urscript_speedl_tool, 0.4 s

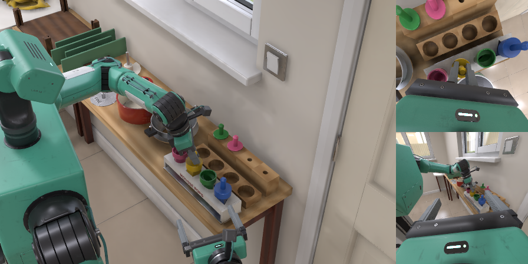R 19 950 824, -27 7 96, 96 -9 27, 110. L -6 1126 1218, 35 94 4, 9 1 -100, 17. Camera 1238, 0 64 77, 100 0 0

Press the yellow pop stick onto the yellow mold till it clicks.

speedl(in_tool([0.000, 0.000, 0.000, 0.00, 0.00, 0.00]), a=5) # right
rq_move(0) # right
speedl(in_tool([0.001, -0.001, -0.003, 0.00, 0.00, 0.00]), a=5) # left
rq_move(163) # left
